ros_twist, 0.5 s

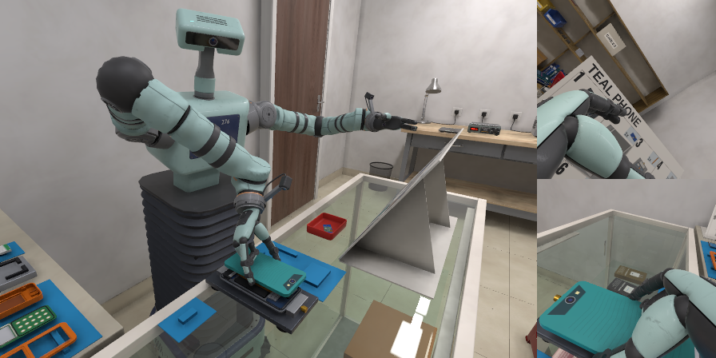R 569 -220 51, 58 9 -81, 14 -99 -1, 44, tips 13 1 104, 13 80 105, 5 37 53. L 567 297 278, 40 -90 17, -92 -37 16, 81, tips 13 10 103, 18 -89 104, 3 -89 105. Base. Camera 889 -545 393, -65 68 -34, 71 70 2

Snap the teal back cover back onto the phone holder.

right_twist: {linear: {x: 0.004, y: -0.024, z: -0.008}, angular: {x: 0.00, y: -0.01, z: -0.01}}
right_gripper: {position: 0.029}
right_thumb: {thumb_x: 0.000, thumb_y: 0.000, thumb_z: 0.000}
right_index: {index_x: 0.000, index_y: 0.000, index_z: 0.000}
right_middle: {middle_x: 0.000, middle_y: 0.000, middle_z: 0.000}
left_twist: {linear: {x: 0.000, y: 0.001, z: 0.000}, angular: {x: 0.00, y: 0.00, z: 0.00}}
left_gripper: {position: 0.081}
left_thumb: {thumb_x: 0.000, thumb_y: 0.000, thumb_z: 0.000}
left_index: {index_x: 0.000, index_y: 0.000, index_z: 0.000}
left_middle: {middle_x: 0.000, middle_y: 0.000, middle_z: 0.000}
cmd_vel: {linear: {x: 0.000, y: 0.000}, angular: {z: 0.000}}
